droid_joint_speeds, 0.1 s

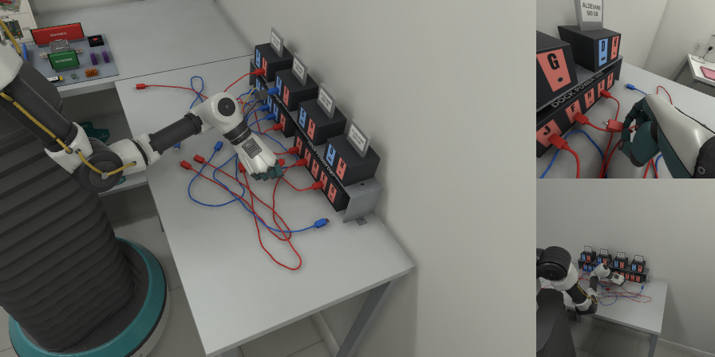R joints 13 13 79 -32 -79 113, 477 -451 40, 40 -13 -91, -24 -97 4, 0, tips 16 37 106, 19 52 108, 6 45 63, -10 43 56, -22 42 51. Torso joints 452. Base. Camera -85 -905 825, 51 43 -75, 69 -72 6

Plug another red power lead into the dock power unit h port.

[0.63, 0.03, -1.11, 0.01, 0.12, 0.52, 1.00, 0.000, 0.000, 0.000, 0.000, 0.000, 0.000, 0.000, 0.000, 0.000, 0.000, 0.000, 0.000, 0.000, 0.000, 0.000, 0.000, 0.000, 0.000, 0.00]
